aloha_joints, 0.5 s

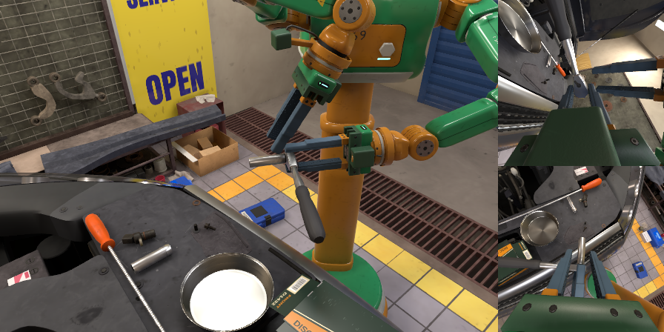R joints 119 20 -113 95 100 -102 -38, 385 -178 1041, 10 -49 -86, -97 -23 2, 34. L joints 65 23 -102 91 -124 -19 -90, 378 -151 999, 21 -98 -3, -14 -6 99, 27. Torso joints 820. Camera 941 -138 1372, -81 -13 -57, -12 99 -5
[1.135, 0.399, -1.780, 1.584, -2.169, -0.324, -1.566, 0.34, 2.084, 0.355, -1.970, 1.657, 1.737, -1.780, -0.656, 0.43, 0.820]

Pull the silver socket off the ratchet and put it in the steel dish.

[1.132, 0.400, -1.777, 1.585, -2.171, -0.326, -1.573, 0.22, 2.033, 0.419, -2.011, 1.727, 1.662, -1.721, -0.629, 0.38, 0.820]
